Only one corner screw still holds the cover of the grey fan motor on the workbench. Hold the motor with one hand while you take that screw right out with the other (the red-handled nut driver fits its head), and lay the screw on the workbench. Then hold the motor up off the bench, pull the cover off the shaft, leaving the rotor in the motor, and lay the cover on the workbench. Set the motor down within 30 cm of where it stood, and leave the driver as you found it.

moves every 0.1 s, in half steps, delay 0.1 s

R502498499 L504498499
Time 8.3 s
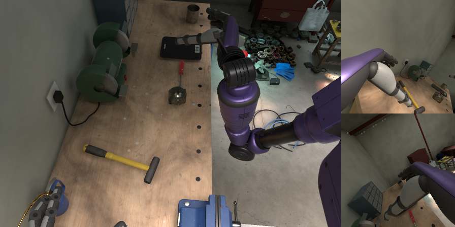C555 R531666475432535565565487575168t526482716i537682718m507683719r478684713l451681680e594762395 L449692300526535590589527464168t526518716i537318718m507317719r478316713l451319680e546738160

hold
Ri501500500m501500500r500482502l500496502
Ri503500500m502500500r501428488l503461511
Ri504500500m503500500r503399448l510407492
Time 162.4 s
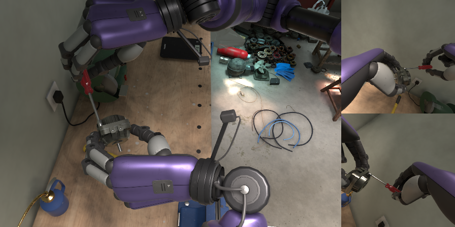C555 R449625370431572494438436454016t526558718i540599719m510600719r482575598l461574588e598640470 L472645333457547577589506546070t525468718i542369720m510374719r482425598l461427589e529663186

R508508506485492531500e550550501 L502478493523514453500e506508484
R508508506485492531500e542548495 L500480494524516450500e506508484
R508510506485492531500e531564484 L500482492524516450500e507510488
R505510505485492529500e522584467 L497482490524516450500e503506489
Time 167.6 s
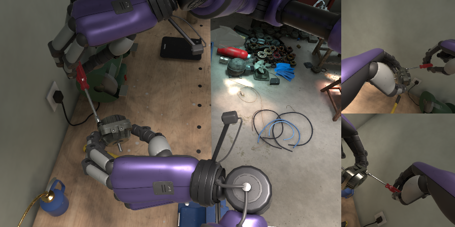C555 R445622371445583508427456448016t526558718i540599719m510600719r482575598l461574588e583629465 L471645333446544572584523549070t525468717i542369720m511373719r482425598l461427589e521646184

R502478485524516473500 L495518503475482554500e496492538
R505480486524518473500 L492514500477484554500
R508484490523522471500 L489512499477484554500e513534527
R506484492522524474500 L489512499476484552500t507450487m499522493e530570519
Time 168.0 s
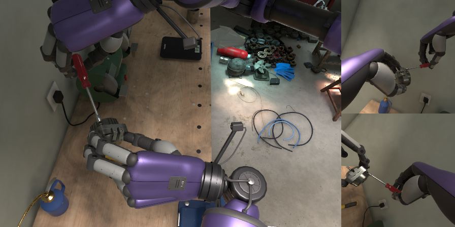C555 R447619370466590528413482454016t526558718i540599719m510600719r482575598l461574588e564616452 L467647332422527557559563550070t525468717i542370720m511374719r482425598l461427589e521647193

R506486492517520479500 L493510498481486544500e536582509
R506490492512516484500 L495506497487490537500e526556504
R508494498506510492500 L499502498493496520500
hold
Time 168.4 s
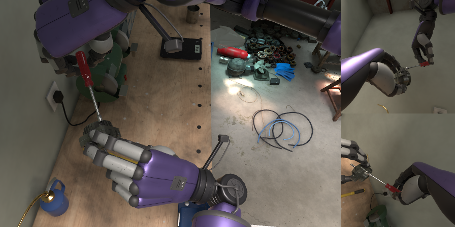C555 R449618370482590539407498464016t526558718i540599719m510600719r482575598l461574588e555608443 L465648331412512547535582545070t525468718i542369720m511374719r482425598l461427589e526657195

hold
hold
hold
L502498499
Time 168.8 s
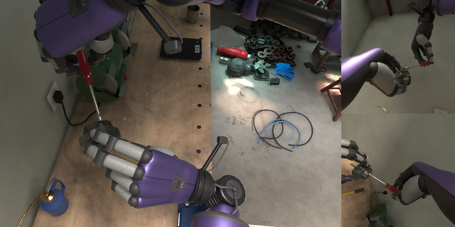C555 R449618370482590540407497464016t526558718i540599719m510600719r482575598l461574588e554607442 L465648331413512548536582545070t525468718i542369720m511374719r482425598l461427589e526657195

R505498497
R509496494500502500500 L504496499502502501500
R510496489498502501500
R509496487499500502500
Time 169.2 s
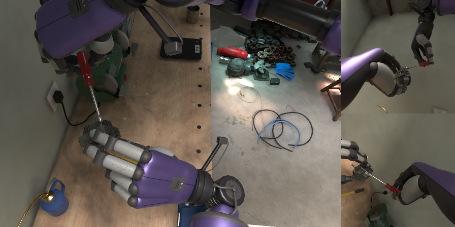C555 R450618369482590539406497465016t526558718i540599719m510600719r482575598l461574588e554608442 L465648331413511548536581546070t525468718i542369720m511374719r482425598l461427589e526658194

R508502492499498504500 L504496499501500502500
R506506498499498504500
R502510501497498503500
R500510500497498503500
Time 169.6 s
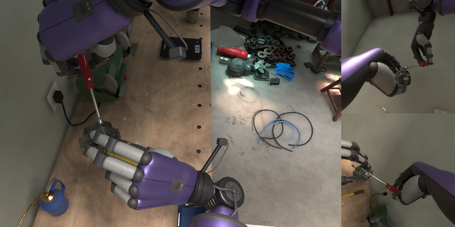C555 R450619369479590538407494464016t525558717i540599719m510600719r482575598l461574588e555610443 L465648331413511548535581546070t525468718i542370720m510374719r482425598l461427589e526658194

R501510502494496502500
R502510506488494501500
R499510511482492501500
R497516511479490499500
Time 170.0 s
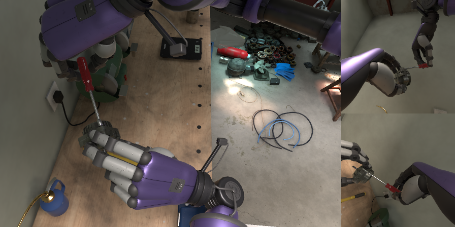C555 R449621369477592532408491461016t526558717i540599719m510600719r482575598l461574588e557612446 L465648331413511549536581546070t525468718i542370720m510374719r482425598l461427589e526658194

R497516511480492501500
R502510506485494506500
R507502504489496511500 L506494500503502495500
R511498501491496515500 L511492501509504485500
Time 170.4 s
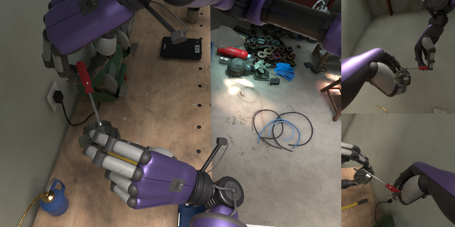C555 R448625369473595517411482457016t526558717i540599719m510600719r482575598l461574588e566620453 L465648331414512549537581546070t525468718i542370720m510374719r482425598l461427589e526658194

R511498503491494519500 L513488501515508471500
R511500503488492526500 L515486502520514458500e505512478
R512502507487492530500e562550539 L517484502524516448500e504510474
R514504507485490531500 L516482500524516448500e505512474
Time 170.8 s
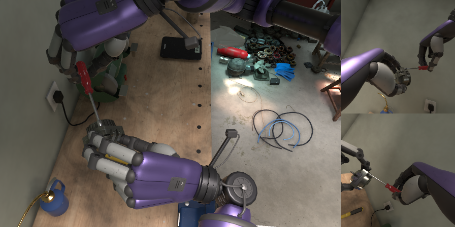C555 R448625369458590510417466456016t526558717i540599719m510600719r482575598l461574588e574626459 L467648332423527558559563550070t525468718i542369720m510374719r482425598l461427589e527660191

R514502507485490531500 L514478498524516448500e508512475
R512504507485490531500 L512478497524514448500e506510476
R510504506483490531500 L512478497524514450500e505508478
R510506506483490529500 L509480496525514452500e506510478
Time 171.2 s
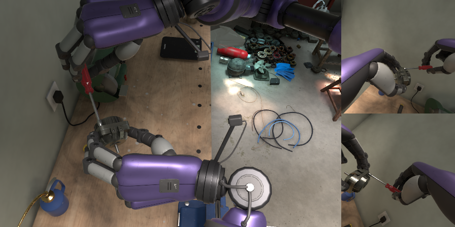C555 R449624370437578498431444455016t526558717i540599719m510600719r482575598l461574588e592635469 L470646333446544572584523549070t525468718i542369720m510374719r482425598l461427589e528662187

R508506508485492529500e554548510 L507480494523514453500e506510478
R508508506487492528500e547544504 L504480493523514453500e505508480
R507508504487492528500e538556494 L502480493521514455500e504506482
R508508506486492526500e528568482 L500480494522514457500e504508484
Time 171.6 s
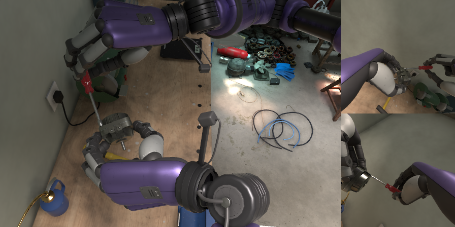C555 R449624370421559484452423458016t525558717i540599719m510600719r482575598l461574588e612646474 L473642333476545586589476538070t525468718i542369720m510374719r482425598l461427589e529664183

R505510505486492526500e520574474 L498482494522514457500e505508488
R505510505487492528500e515584463 L496484493521514453500t508450487e503504489
R505510503487494528500e511600447 L496484491522516451500e489476468
R503512503485494529500e504614431 L493484489524516450500e479454445
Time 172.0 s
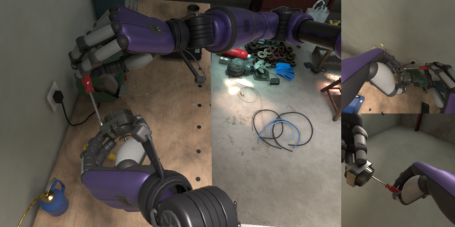C555 R450625370413542475470413462016t525558717i540599719m510600719r482575598l461574588e619658471 L474639333498537593579444524070t526468718i542369720m510374719r482425598l461427589e530665182

R503512503485492529500 L489484489524514450500e487468460
R501514502485492529500 L488486487524516448500e500498492
R501514504483494529500 L489488490524516448500e500500500
R499514504483494529500 L487492491524516450500e498494499
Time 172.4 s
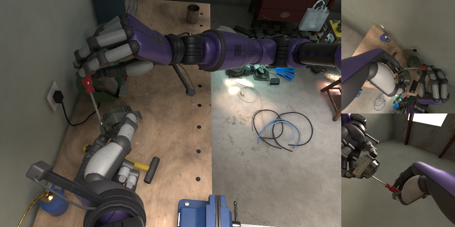C555 R451626371408515464496404471016t525558717i540599719m510600719r482575598l461574588e624686452 L474634331523513596546411501070t527468718i542369720m510374719r482425598l461427589e528660174

R499512502485492531500 L485494490526514450500e500504515
R498510501485492531500 L485496490525514448500
R496512501485494529500e447548417 L486500493524514448500t505451487i497529493
R494512502484492527500 L486500495524514450500
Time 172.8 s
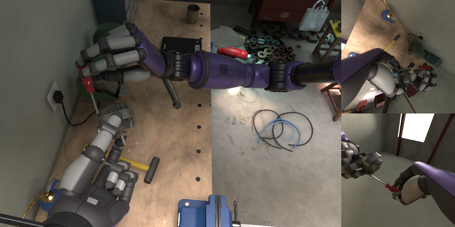C555 R451626371409492459518404480016t526558717i540599719m510600719r482575598l461574588e622698439 L471632329533487593512402483070t527468718i542369720m510374719r482425598l461427589e528662176

R494508502485492529500 L489502497526514450500
R494508500485492529500 L486504495525514448500
R493510498486492526500 L489506497524514450500
R495506497490492523500 L492506500522512457500
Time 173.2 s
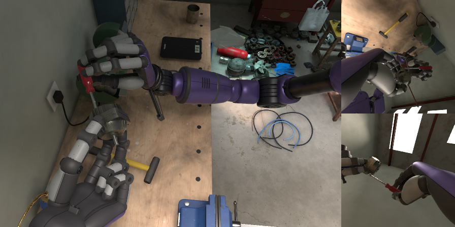C555 R451627372417467456540409493016t525558717i540599719m510600719r482575598l461574588e613705424 L467630327533458585470410467070t527468718i542369720m511374719r482425598l461427589e531667187

R497502497492494517500 L499504502518508466500
R499498496496496507500 L502500501510504483500t504451487
hold
R501496498
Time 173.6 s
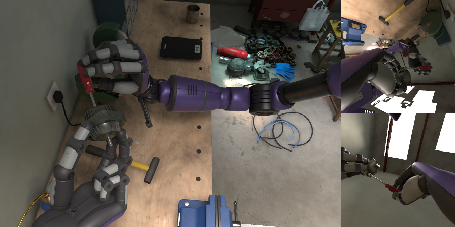C555 R450627372423454455551414499016t525558717i540599719m510600719r482575598l461574588e604706415 L466631326527443578450423461070t527468718i542369720m511374719r482425598l461427589e533670195

hold
hold
hold
hold
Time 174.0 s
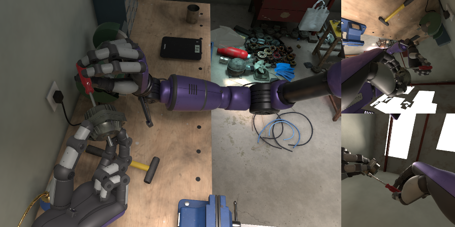C555 R450628371423456454550413499016t525558717i540599719m510600719r482575598l461574588e604706416 L466631326527444578451422461070t527468718i542369720m511374719r482425598l461427589e533670195

L504498501t503451487
hold
hold
hold
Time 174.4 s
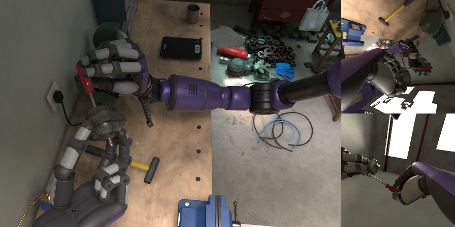C555 R450628371423456454550413499016t525558717i540599719m510600719r482575598l461574588e604706416 L466631327527444578451422461070t526468718i542369720m511374719r482425598l461427589e533670195

R501494504500502500500
R499492511501502498500
R497492513503502495500
R499492513504502491500 L506494500499500502500
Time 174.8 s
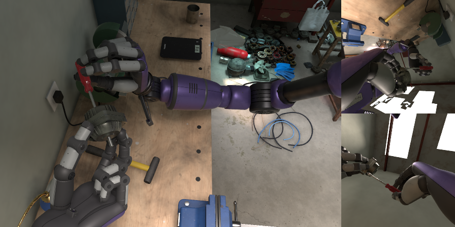C555 R449627373422458454548413498016t525558717i540599719m510600719r482575598l461574588e605705418 L466631327527444578451422461070t526468718i542369719m511374719r482425598l461427589e533670195

R502494508506506484500 L511492501492494519500
R505492503510508477500 L513488503485488537500
R508486500513510470500 L519486501478484549500
R510484499516512467500 L521486503473484555500
